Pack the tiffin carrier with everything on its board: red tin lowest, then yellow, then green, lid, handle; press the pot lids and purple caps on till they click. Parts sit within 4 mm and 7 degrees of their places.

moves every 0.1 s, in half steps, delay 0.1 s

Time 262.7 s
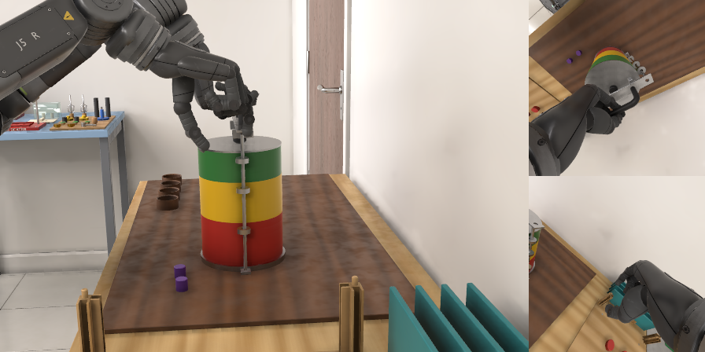C513 R487537468525597507593474525028t515517624i515577626m507544574r490540566l478539559e403528406 L494536550593531520529405510000t516452621i523448626m505461621r490457555l478458551e423499607

L496496503m500499501
hold
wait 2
L496498503
L495498504
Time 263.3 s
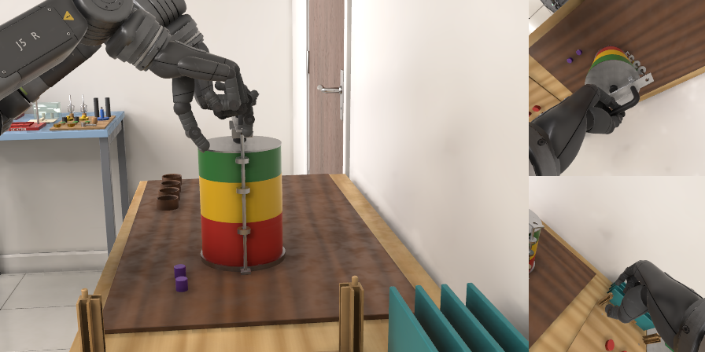C513 R487537468525597507593474525028t515517624i515577626m507544574r490540566l478539559e403528406 L494536550593531520529405510000t516452622i523447626m505461621r490457555l478458551e423499608

L495500504
L495502504
L496504503
L496506503
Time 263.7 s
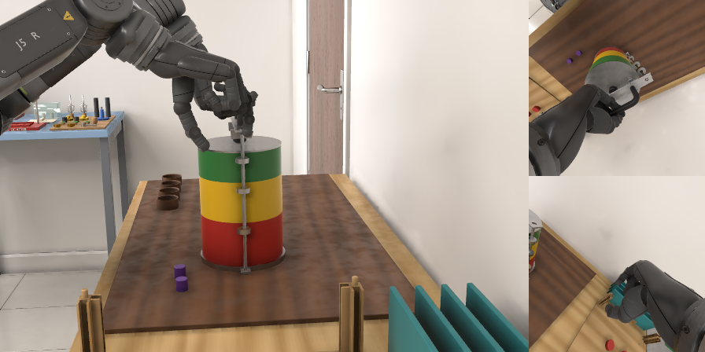C513 R487537468525597507593474525028t515517624i515577626m507544574r490540566l478539559e403528406 L494537551593531520529405510000t516452622i523447626m505461621r490457555l478458551e423500608

L497508501
L497508501
L497504501
hold
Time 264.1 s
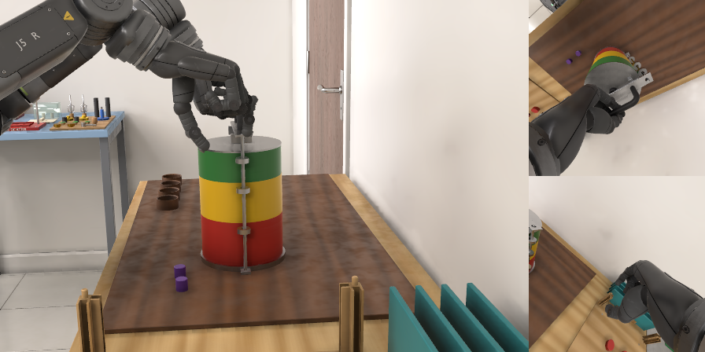C513 R487537468525597507593474525028t515517624i515577626m507544574r490540566l478539559e403528406 L494538551593531520529405510000t516452622i523447626m505461621r490457555l478458551e423500608

hold
L496500503t503492497
L499504502502500501500e499496493
L499506502503500504500
L499506502504500505500
